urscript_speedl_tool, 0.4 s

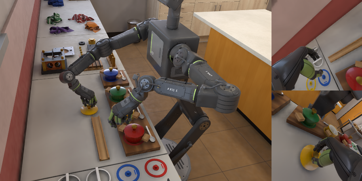R -242 890 1145, 0 100 0, 100 0 0, 23, tips 15 28 125, 24 65 126, 7 66 126, -10 40 66, -21 39 60. L -32 707 789, 1 100 0, 95 -1 30, 42, tips 15 -18 124, 24 -75 125, 6 -76 125, -10 -40 66, -21 -39 60. Base. Camera 936, 2 56 83, 100 -4 0

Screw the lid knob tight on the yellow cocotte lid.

speedl(in_tool([-0.001, -0.001, 0.006, 0.00, 0.00, 0.00]), a=5) # right
rq_move(241) # right
set_thumb([0.002, 0.046, -0.014]) # right
set_index([-0.002, -0.031, -0.006]) # right
set_middle([-0.002, -0.032, -0.008]) # right
set_ring([0.000, 0.000, -0.006]) # right
set_little([-0.002, 0.001, -0.005]) # right
speedl(in_tool([0.000, 0.000, 0.000, 0.00, 0.00, 0.00]), a=5) # left
rq_move(142) # left
set_thumb([0.000, 0.000, 0.000]) # left
set_index([0.000, 0.000, 0.000]) # left
set_middle([0.000, 0.000, 0.000]) # left
set_ring([0.000, 0.000, 0.000]) # left
set_little([0.000, 0.000, 0.000]) # left
set_base([0.000, 0.000, 0.000])
